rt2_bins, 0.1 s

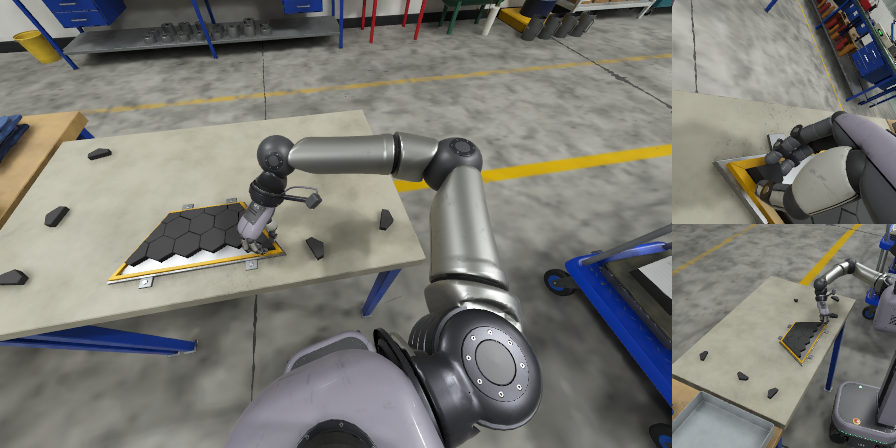R 381 38 29, 0 0 -100, -47 88 0, 13, tips 13 25 104, 20 50 105, 5 52 105, -9 36 47. Base. Head -21 58. Camera 115 -26 473, 50 -19 -85, -36 -93 0

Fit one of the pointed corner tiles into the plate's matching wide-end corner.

0 128 128 128 128 128 128 255 127 124 130 129 130 129 128 130 130 128 128 128 128 128 128 128 128
